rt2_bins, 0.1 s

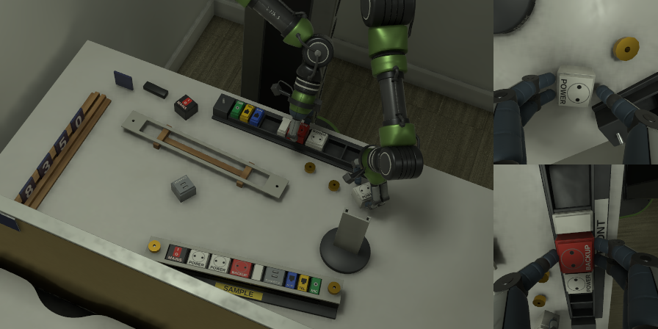R 241 121 51, 0 1 -100, -99 11 0, 40, tips 0 -28 145, 12 29 146, -12 28 147. L 357 323 36, 0 0 -100, -73 -68 0, 51, tips 0 35 145, 12 -34 146, -12 -33 146. Base. Camera 1329 261 1543, -53 -13 -84, -30 95 4

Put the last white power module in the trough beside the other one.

0 128 128 128 128 128 128 205 128 128 128 128 128 128 128 128 128 128 128 128 128 128 128 149 128 128 128 128 128 128 128 128 128 128 128 128
